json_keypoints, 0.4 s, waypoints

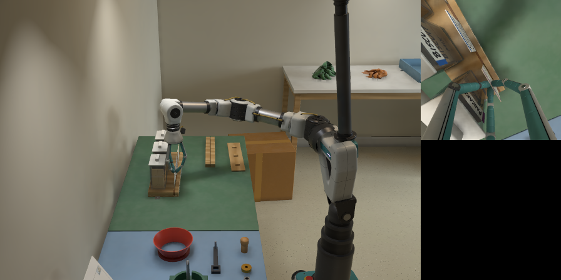R 701 -293 98, 1 6 -100, -39 92 5, 0, tips 0 -6 198, 6 3 199, -5 2 199. Base. Camera 808 1618 1156, -13 -89 -43, -99 14 0
{"arm": {"points": [699.8, -300.2, 218.2, 704.6, -302.4, 97.9, 696.8, -284.0, 98.9], "thumb": [0.0, -6.2, 198.3], "index": [6.3, 3.3, 199.5], "middle": [-4.6, 1.5, 198.6]}, "base": [0.0, 0.0, 0.000]}

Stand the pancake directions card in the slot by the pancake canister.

{"arm": {"points": [698.5, -300.9, 208.8, 703.6, -304.5, 88.4, 695.2, -284.2, 89.5], "thumb": [0.0, 1.8, 195.4], "index": [-8.5, -4.8, 193.4], "middle": [8.2, -3.7, 193.6]}, "base": [0.1, 0.0, 0.000]}
